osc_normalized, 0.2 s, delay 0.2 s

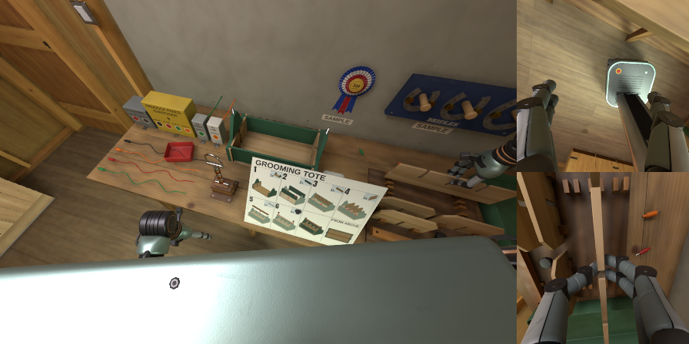R 370 -738 172, 4 -2 -100, 92 -39 5, 1, tips 0 -11 144, 12 7 146, -12 8 146. L 250 254 29, 0 0 -100, 0 -100 0, 126, tips 0 75 145, 12 -74 147, -12 -74 147. Base. Camera 118 -7 742, 50 -3 -87, -6 -100 0

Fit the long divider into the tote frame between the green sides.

[0.185, 0.217, 0.045, 0.022, 0.016, -0.080, 1.00, 0.000, 0.000, 0.000, 0.000, 0.000, 0.000, 0.000, 0.000, 0.000, 0.000, 0.000, 0.000, 0.000, 0.000, 0.000, -1.00, 0.000, 0.000, 0.000, 0.000, 0.000, 0.000, 0.000, 0.000, 0.000, 0.000, 0.000, 0.000]
